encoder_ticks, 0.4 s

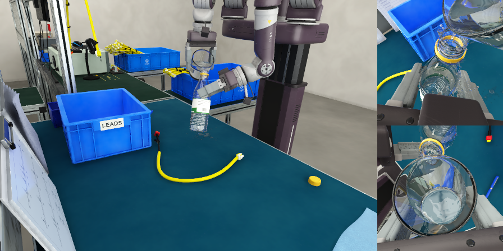R joints -34 58 -8 94 -3 39 146, 446 58 251, -2 -6 -100, 94 -34 0, 79. L joints 13 54 45 91 -42 -70 -33, 490 141 172, 75 -48 -46, -65 -65 -38, 57. Torso joints 872. Camera 1021 817 425, -53 -75 -40, -83 56 3
1664,2711,1957,3112,2008,2493,3714,79,2191,2667,2561,3079,1568,1249,1671,57,872

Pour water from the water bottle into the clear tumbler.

1663,2710,1957,3113,2008,2495,3716,69,2192,2666,2562,3080,1568,1247,1668,45,872
